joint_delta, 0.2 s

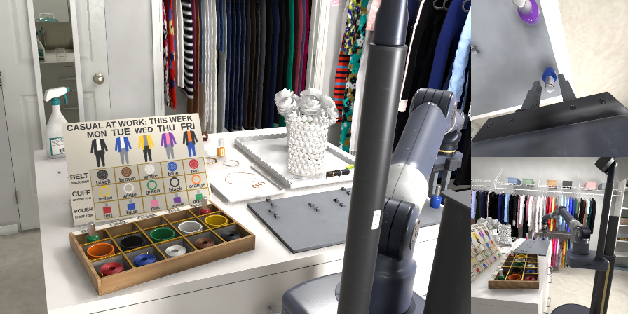R joints 55 67 35 0 78 -54, 430 -529 984, -1 0 -100, -1 -100 0, 36. Torso joints 580. Base. Camera -624 626 1592, 86 -37 -34, -39 -92 3

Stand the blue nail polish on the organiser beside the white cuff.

R500501498500501500466 B500500500
